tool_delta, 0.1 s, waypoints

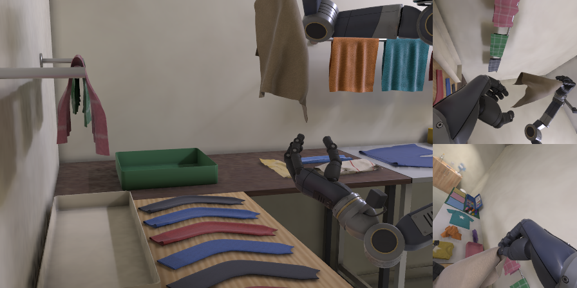R 128 -175 1006, -17 88 -45, -15 -47 -87, 0, tips 14 39 126, 22 50 126, 5 50 127, -13 47 122, -27 49 109. L 193 176 935, 7 -70 71, 99 0 -10, 36, tips 15 -22 124, 21 -72 125, 4 -72 125, -13 -73 122, -27 -75 110. Base. Camera 468, 0 19 98, 100 0 0

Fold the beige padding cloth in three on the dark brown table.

R499500500500500501500t503523492i499491496m500492496r500500500l500501500 L500502498500500500501t500500500i500500500m500500500r500500500l500500500 B500500500
